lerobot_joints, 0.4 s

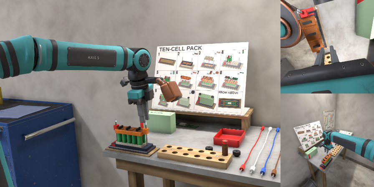R joints -19 -12 110 2 75 72, 530 165 119, 10 6 -99, 80 59 12, 18. Base. Camera 140 -806 412, 36 91 -19, 92 -38 -7
{"j1.pos": -18.7, "j2.pos": -12.1, "j3.pos": 109.8, "j4.pos": 1.6, "j5.pos": 75.4, "j6.pos": 72.0, "grip.pos": 16, "forward.pos": 0.0, "left.pos": 0.0, "turn_left.pos": 0.0}

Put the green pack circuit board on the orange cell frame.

{"j1.pos": -17.2, "j2.pos": -7.1, "j3.pos": 110.5, "j4.pos": 7.1, "j5.pos": 50.6, "j6.pos": 70.8, "grip.pos": 11, "forward.pos": 0.2, "left.pos": -0.1, "turn_left.pos": 0.0}
